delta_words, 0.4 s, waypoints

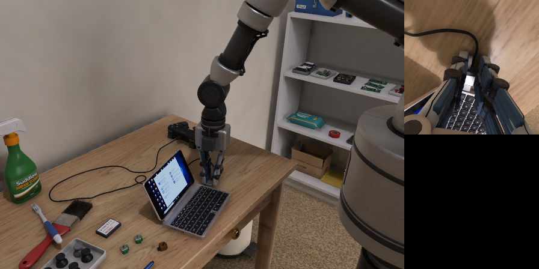R 35 578 829, 0 100 0, 95 0 -32, 16. Camera 1362, 1 48 88, 100 -1 0

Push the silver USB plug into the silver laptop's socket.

R left 1 near 5 cw 5 close 7
